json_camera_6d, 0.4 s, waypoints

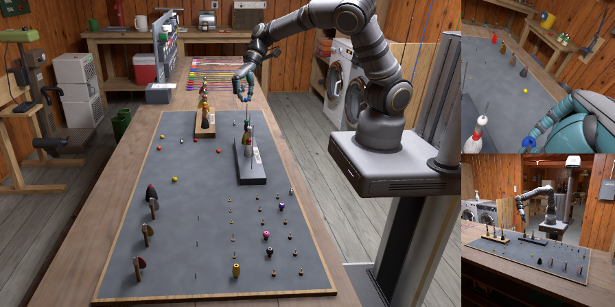R 47 -177 1059, 14 97 20, -87 22 -43, 5, tips 13 26 105, 13 51 105, 5 37 60. Base. Camera 535, 0 -89 -46
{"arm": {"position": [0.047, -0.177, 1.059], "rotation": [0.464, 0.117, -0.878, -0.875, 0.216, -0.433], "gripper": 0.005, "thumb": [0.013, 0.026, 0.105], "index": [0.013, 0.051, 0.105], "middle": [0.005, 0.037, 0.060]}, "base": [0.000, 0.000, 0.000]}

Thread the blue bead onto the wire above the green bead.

{"arm": {"position": [0.053, -0.178, 1.069], "rotation": [0.454, 0.116, -0.884, -0.879, 0.219, -0.423], "gripper": 0.000, "thumb": [0.013, 0.029, 0.104], "index": [0.013, 0.048, 0.104], "middle": [0.005, 0.037, 0.060]}, "base": [0.000, 0.000, 0.000]}
